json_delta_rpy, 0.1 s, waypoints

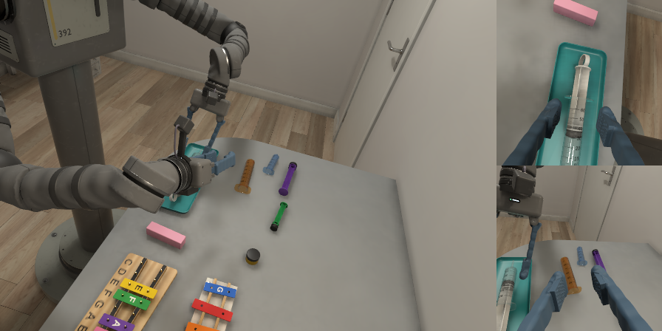R 605 -74 205, 3 93 -36, 93 10 35, 32. L 470 17 102, 3 -50 -86, -96 -26 12, 46. Camera 879 -593 688, -28 72 -64, 86 49 17

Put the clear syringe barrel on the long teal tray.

{"right": {"position": {"x": -0.2, "y": 0.4, "z": -0.5}, "rotation": {"roll": 0.0, "pitch": 0.0, "yaw": -0.1}}, "left": {"position": {"x": 2.1, "y": 12.5, "z": 46.8}, "rotation": {"roll": 0.1, "pitch": 0.2, "yaw": -0.1}, "grip": 0.38}}
